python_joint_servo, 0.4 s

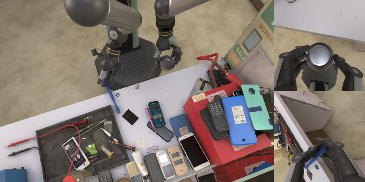R joints 92 -6 -145 119 -82 -27 88, 402 -218 3, 42 -50 -76, -54 53 -65, 0, tips 0 -6 143, 23 0 144, 0 7 147, -23 1 145. L joints 87 15 -126 124 -69 -42 -65, 387 97 -4, 35 3 -94, 10 -100 0, 71, tips 0 46 145, 23 -34 146, 0 -42 147, -23 -37 147. Torso joints 711. Camera 784 -180 772, -36 11 -93, 32 95 -1
right.servo_j([1.601, -0.107, -2.530, 2.070, -1.437, -0.470, 1.538])
right.gripper.move(0.000)
right.move_thumb(0.000, -0.006, 0.143)
right.move_index(0.023, 0.000, 0.144)
right.move_middle(0.000, 0.007, 0.147)
right.move_ring(-0.023, 0.001, 0.145)
left.servo_j([1.515, 0.255, -2.196, 2.168, -1.207, -0.727, -1.131])
left.gripper.move(0.071)
left.move_thumb(0.000, 0.046, 0.145)
left.move_index(0.023, -0.034, 0.146)
left.move_middle(0.000, -0.042, 0.147)
left.move_ring(-0.023, -0.037, 0.147)
torso.move(0.711)

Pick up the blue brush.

right.servo_j([1.587, -0.127, -2.565, 2.034, -1.395, -0.475, 1.521])
right.move_thumb(0.000, 0.000, 0.140)
right.move_index(0.023, -0.001, 0.144)
right.move_middle(0.000, -0.001, 0.144)
right.move_ring(-0.023, 0.000, 0.145)
left.servo_j([1.513, 0.255, -2.197, 2.165, -1.205, -0.729, -1.133])
left.gripper.move(0.056)
left.move_thumb(0.000, 0.037, 0.145)
left.move_index(0.023, -0.032, 0.146)
left.move_middle(0.000, -0.031, 0.146)
left.move_ring(-0.023, -0.033, 0.146)
torso.move(0.712)
